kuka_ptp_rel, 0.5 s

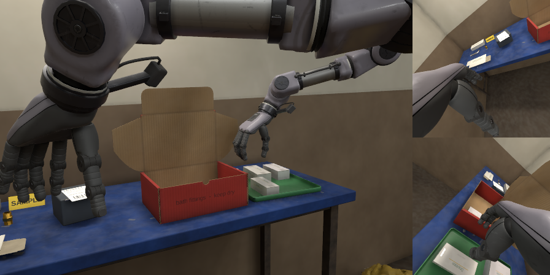R joints -32 16 108 34 -43 -35, 266 -294 138, 0 0 -100, 88 48 0, 56, tips 15 11 125, 24 82 126, 5 82 125, -14 82 122, -36 83 110. L joints 7 25 88 45 -63 -35, 500 380 233, 0 0 -100, -87 50 0, 96, tips 15 12 123, 26 -105 124, 5 -106 125, -16 -106 122, -40 -102 103. Torso joints 734. Base. Camera 277 741 367, 14 -98 -16, -99 -13 -3

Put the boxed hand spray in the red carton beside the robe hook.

R: PTP_REL {A1 1.13, A2 0.77, A3 -13.06, A4 10.38, A5 9.67, A6 -11.10}
R: GRIP(56.2)
